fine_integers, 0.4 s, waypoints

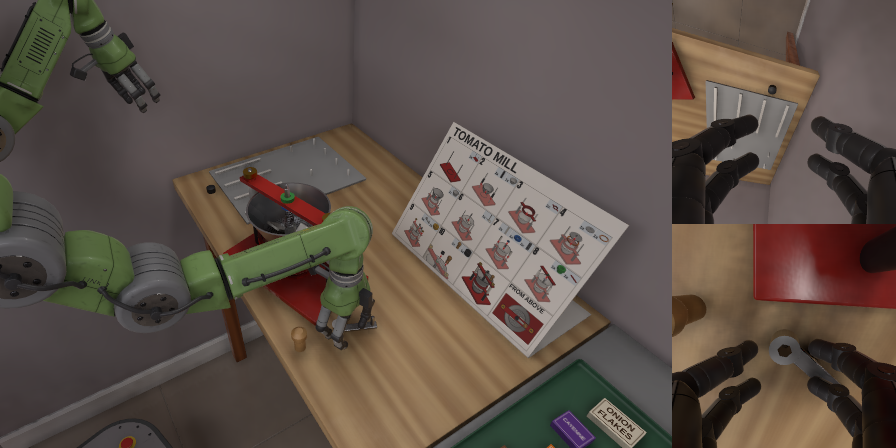R 529 -370 22, 0 0 -100, 99 10 0, 42, tips 19 -29 147, 18 29 147, -18 29 147, -18 -29 147. L 526 255 303, 31 -1 -95, 1 100 0, 43, tips 19 30 146, 18 -30 147, -18 -30 147, -18 30 147. Base. Camera 92 -759 794, 55 52 -65, 68 -73 0
52882,-36975,2176,21015,23340,45,4162,1883,-2885,14651,1842,2878,14671,-1842,2862,14710,-1842,-2913,14676,52642,25452,30283,74,28255,-65,4339,1865,2978,14631,1842,-2961,14678,-1842,-2992,14653,-1842,2974,14686,0,0,0

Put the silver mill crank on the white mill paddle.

52898,-36924,2090,21004,23339,62,2889,1882,-2084,14651,1842,2028,14670,-1842,1946,14700,-1842,-2013,14676,52649,25461,30274,77,28257,-55,4352,1865,2985,14629,1842,-2971,14672,-1842,-3001,14647,-1842,3011,14679,-1,2,-1
